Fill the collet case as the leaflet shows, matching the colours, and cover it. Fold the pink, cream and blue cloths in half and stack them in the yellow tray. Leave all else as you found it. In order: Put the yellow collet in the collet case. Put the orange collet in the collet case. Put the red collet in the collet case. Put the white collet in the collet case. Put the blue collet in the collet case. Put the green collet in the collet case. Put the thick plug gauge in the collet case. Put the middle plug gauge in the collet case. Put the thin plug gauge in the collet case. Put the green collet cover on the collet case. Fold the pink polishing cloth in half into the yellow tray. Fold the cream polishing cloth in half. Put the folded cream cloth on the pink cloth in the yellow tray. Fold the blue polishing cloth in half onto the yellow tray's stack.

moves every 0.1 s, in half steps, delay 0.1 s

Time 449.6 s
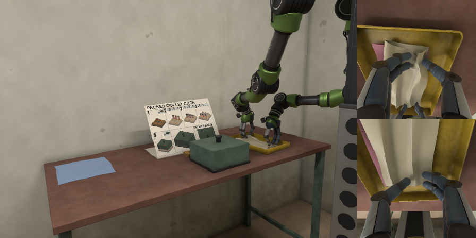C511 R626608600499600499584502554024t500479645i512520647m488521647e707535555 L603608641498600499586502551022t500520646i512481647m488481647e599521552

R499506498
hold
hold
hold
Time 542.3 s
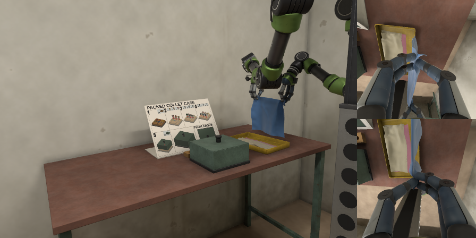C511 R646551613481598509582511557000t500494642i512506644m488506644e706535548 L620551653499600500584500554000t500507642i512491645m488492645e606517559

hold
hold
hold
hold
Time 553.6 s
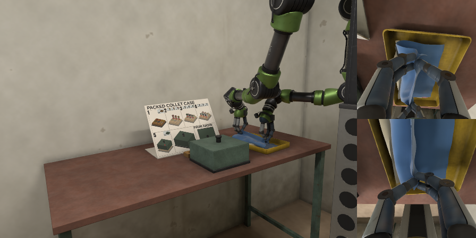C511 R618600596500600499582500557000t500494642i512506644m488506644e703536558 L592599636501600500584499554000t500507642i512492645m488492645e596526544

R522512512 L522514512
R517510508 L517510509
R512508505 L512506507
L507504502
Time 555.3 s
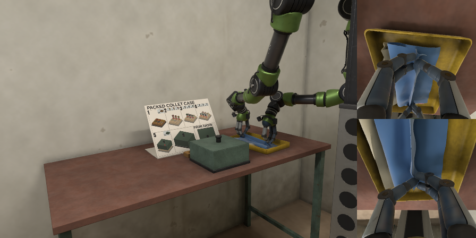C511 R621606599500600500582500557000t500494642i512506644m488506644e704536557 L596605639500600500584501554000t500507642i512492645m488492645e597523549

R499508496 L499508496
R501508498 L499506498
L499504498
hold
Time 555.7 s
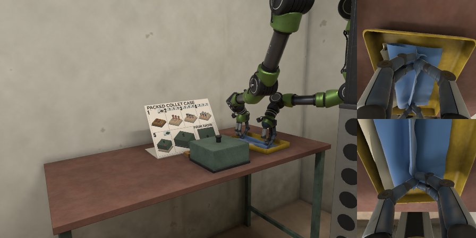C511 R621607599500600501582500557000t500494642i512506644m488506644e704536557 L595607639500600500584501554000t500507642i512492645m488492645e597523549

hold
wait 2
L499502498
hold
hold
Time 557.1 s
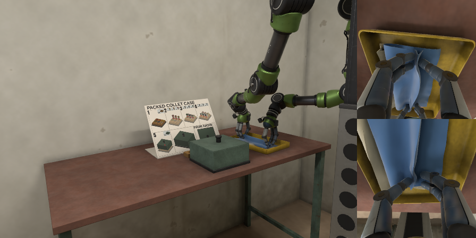C511 R623608600498600499582502557019t500482646i512518647m488517647e704536556 L597608640498600499584503554011t500514645i512487646m488486646e597522551

R509500503t500495500i500504500m500505500 L507500504t500507500i500493500m500493500
R509500503 L507500504t500503500
R509500503t500494500i500506500m500506500 L507498504t500504500i500495500m500495500
R509502502i500504500 L507498504t500503500
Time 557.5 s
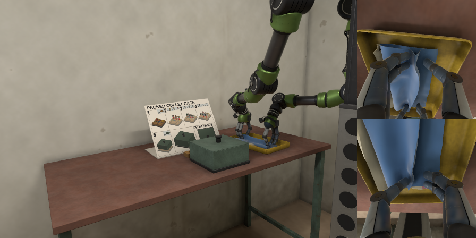C511 R624608600497600499582503557029t500477646i512522647m488522647e705536556 L598608641498600499584503554027t500523645i512479646m488479647e598521552

R507502502t500494500i500506500m500506500 L507500502t500505500i500495500m500495500
R509502502 L509500502t500504500i500496500
R509502503t500494500i500506500m500506500 L509500502t500506500i500494500m500494500
R509502503 L509498503t500504500
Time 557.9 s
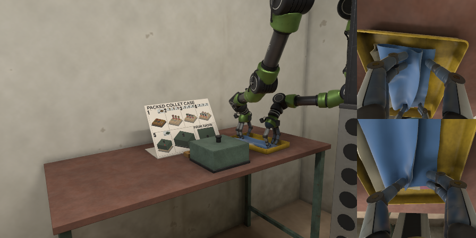C511 R626608601497600499582503557040t500471645i512528647m488528647e705536555 L599608642498600499584503554037t500528646i512474647m488474647e598521553

Rt500496500
R504500501 L504498501
hold
Rt500499500
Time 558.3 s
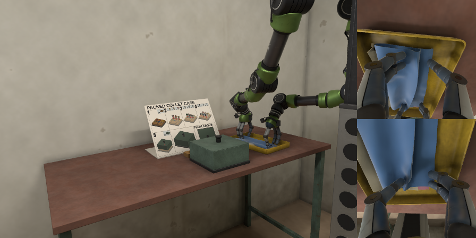C511 R627609602497600499582503557048t500467645i512532647m488532647e705536555 L600608642498600499584503554044t500531646i512470647m488470647e598520554

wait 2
R499500498499500502500 L499500498499500502500
R499502496497500505500 L499502498497500505500
R499502496495500506500 L497502497496500507500
R496502495495500506500 L496502495497500509500
R494502493496500507500t500501500 L494502493495500510500
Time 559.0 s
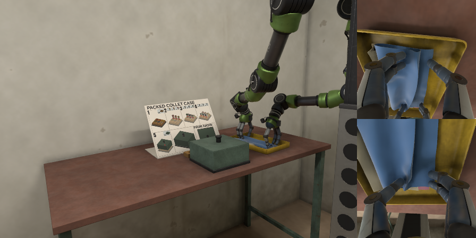C511 R626609602496600498582505557049t500466645i512532647m488532647e705536555 L600608642495600497584505554044t500531646i512470647m488470647e599520554

R491502492t500498500i500502500m500502500 L491504492t500502500i500498500m500498500
R491500492 L491502492
R492500494t500496500i500504500m500504500 L491500492t500504500i500496500m500496500
R492498494 L493498492
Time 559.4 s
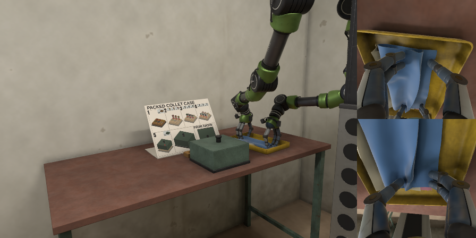C511 R625609601493600496582508557051t500465645i512533647m488533647e705536555 L598609642491600495584510553046t500532646i512469647m488469647e599519555

Rt500497500i500504500m500504500 L494498493t500504500i500496500m500496500
R494500493t500497500i500504500m500504500 L494500493501500498500t500504500i500497500m500497500
R494500493501500498500t500496500i500504500m500504500 L494500493t500505500i500496500m500496500
R494500493i500504500m500504500 Lt500505500i500496500m500496500
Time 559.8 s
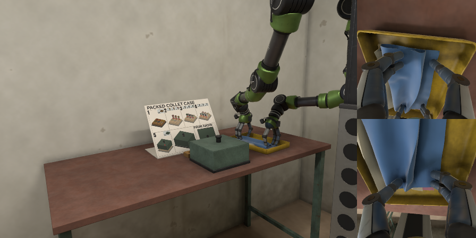C511 R624609600492600496582509557058t500462645i512537647m488537647e705536555 L597609641491600495584510553054t500537646i512465647m488465647e599520554

R494498495t500496500i500504500m500504500 L494498495t500506500i500496500m500496500
R494498495i500504500m500504500 L494498495t500506500i500496500m500496500
R494500495t500496500i500504500m500504500 L494498493502500499500t500507500i500496500m500496500
R496500495t500496500i500504500 L496498493t500506500i500496500m500496500
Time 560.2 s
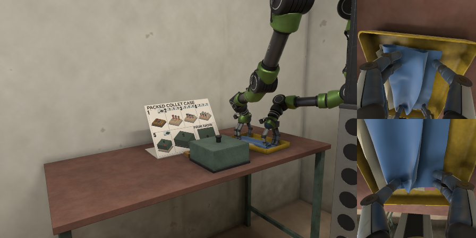C511 R623609600494600496582507556066t500458645i512541647m488541647e705536556 L596609640492600496584509553064t500543646i512461647m488461647e598520554

R496500493502500499500t500496500i500504500m500504500 L496498493501500498500i500495500m500495500
R496498493t500496500i500504500m500504500 L496498493t500501500
R494498493501500498500i500504500 L494498495t500499500
Ri500502500 Lt500498500
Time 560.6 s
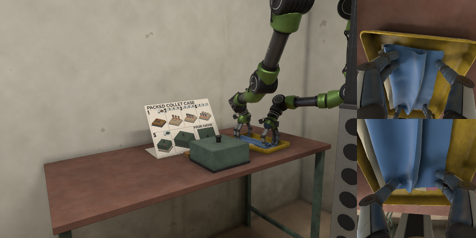C511 R622609599494600497582507557075t500453645i512545647m488545647e705536556 L596609640493600496584508553075t500548646i512456647m488456647e598521552

hold
R499500498
hold
hold
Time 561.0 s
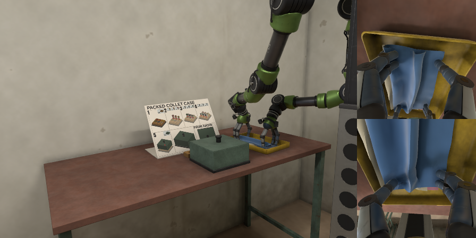C511 R622609599495600497582506557078t500452645i512547647m488547647e704536556 L595609639494600496584507553074t500546646i512455647m488455647e597521552

R501500498 L501500496
R501502498 L499502496
R501504498 L499504498502500499500
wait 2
Rt500498500i500502500m500502500 Lt500502500i500498500m500498500
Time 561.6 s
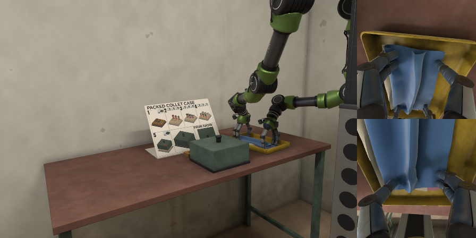C511 R622610599495600497582506557078t500452645i512547647m488547647e704536556 L595609640494600497584507553074t500546645i512455647m488455647e597521552

R499502498 L499502496
R497502497t500497500i500504500m500504500 L496502495499500498500t500504500i500497500m500496500
Rm500505500 Lt500504500i500497500m500497500
R496502495500500500500t500497500i500506499m500507499 L496500495t500505500i500496500m500496500
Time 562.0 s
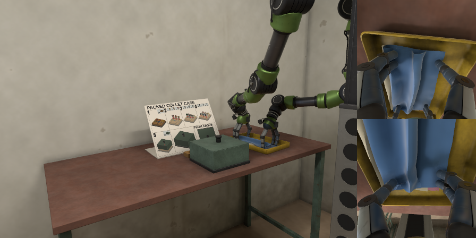C511 R621610598495600497582506557082t500450645i512549647m488548647e704536556 L595610639495600497584506553078t500548645i512453647m488453647e597521552

R496502495i500506499 L496500495t500505500i500496500
R496502495t500496500i500507499m500507499 L496500495t500506500i500495500m500496500
R497500497500500500500i500506500m500506500 L496500495t500505500i500495500
R497500497t500495500i500506500m500507500 Lt500506500i500494500m500496500
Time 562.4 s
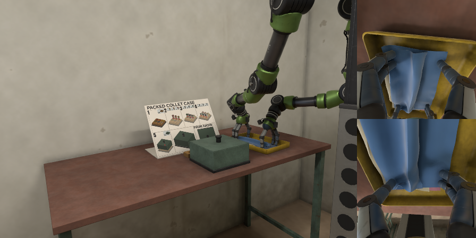C511 R621610598495600498582505557089t500447646i512554646m488554646e704536557 L594610639495600497584506553087t500553645i512449647m488450647e597521552

R497500497t500495500i500506500m500506500 L496500495i500496500
R496500495t500494500m500504500 Li500499500
Ri500502500
Rt500495499m500501500 Lt500497500i500503500m500502500
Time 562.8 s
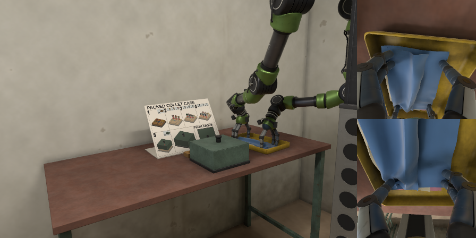C511 R620610598495600498582505556098t500444646i512559646m488559646e704536557 L593610638495600497584506553093t500557646i512446647m488447647e597522551

Rt500502500i500497501m500497501 Lt500489500i500507500m500507500
Rt500510500i500491501m500491501 Lt500483500i500512500m500512500
Rt500517500i500486501m500486501
Rt500516500i500486501m500486501 L499500496500500500500i500508500m500508500
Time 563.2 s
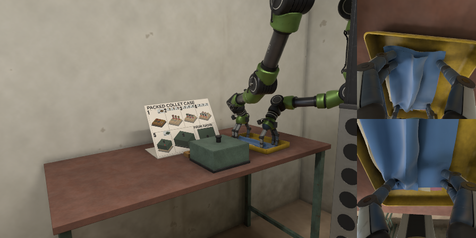C511 R620610598495600498582505556090t500449646i512556647m488556647e704536557 L594610638495600497584506553076t500548646i512454647m488455647e597522551

Rt500510499i500489500m500489500 Lt500492500i500506500m500506500
R498502499500500500500t500506499i500491499m500490499 Li500505500
Ri500492499m500491499 Lm500504500
R499500498m500493500 Li500503500
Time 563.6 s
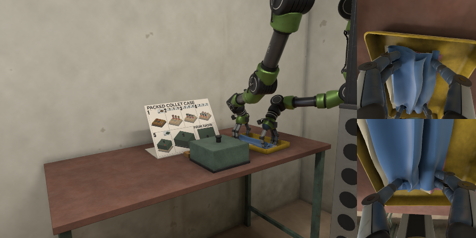C511 R620610598496600498582505557065t500462645i512544646m488544646e704536557 L593610638495600497584505553063t500540646i512460647m488462647e596522551

Rt500502500i500495500m500495500 Li500503500
hold
hold
Ri500498500m500498500 Lt500499500
hold
hold
Li500501500
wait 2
